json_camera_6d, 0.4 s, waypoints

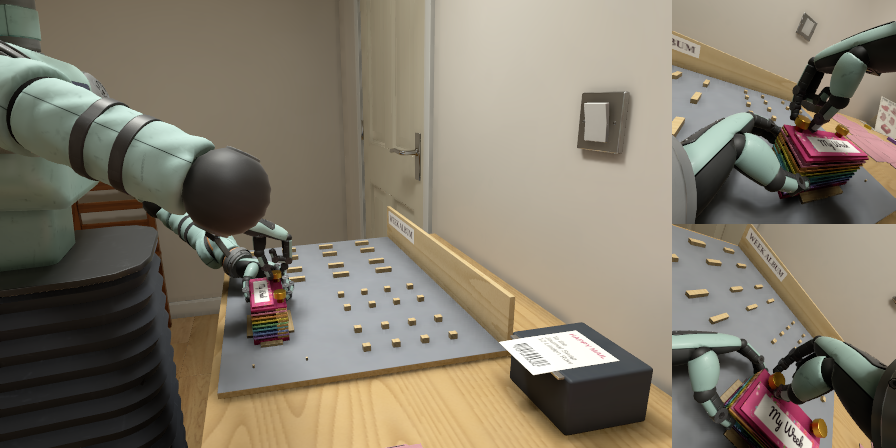R -111 87 828, 4 96 27, 96 -11 25, 3, tips 4 29 104, 19 52 106, 5 37 58. L -129 133 846, 19 57 -80, -98 9 -17, 51, tips 12 -6 105, 18 -70 105, 3 -70 106. Base. Camera 392, -4 -96 -27
{"right": {"position": [-0.111, 0.087, 0.828], "rotation": [-0.270, -0.249, 0.930, 0.962, -0.114, 0.248], "gripper": 0.003, "thumb": [0.004, 0.029, 0.104], "index": [0.019, 0.052, 0.106], "middle": [0.005, 0.037, 0.058]}, "left": {"position": [-0.129, 0.133, 0.846], "rotation": [0.026, -0.820, -0.572, -0.982, 0.086, -0.167], "gripper": 0.051, "thumb": [0.012, -0.006, 0.105], "index": [0.018, -0.070, 0.105], "middle": [0.003, -0.070, 0.106]}, "base": [0.000, 0.000, 0.000]}

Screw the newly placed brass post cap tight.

{"right": {"position": [-0.112, 0.088, 0.827], "rotation": [-0.266, -0.248, 0.931, 0.963, -0.112, 0.246], "gripper": 0.000, "thumb": [0.014, 0.037, 0.101], "index": [0.014, 0.043, 0.102], "middle": [0.005, 0.037, 0.059]}, "left": {"position": [-0.129, 0.133, 0.846], "rotation": [0.028, -0.814, -0.581, -0.982, 0.086, -0.168], "gripper": 0.038, "thumb": [0.014, -0.021, 0.104], "index": [0.017, -0.059, 0.104], "middle": [0.003, -0.062, 0.104]}, "base": [0.000, 0.000, 0.000]}
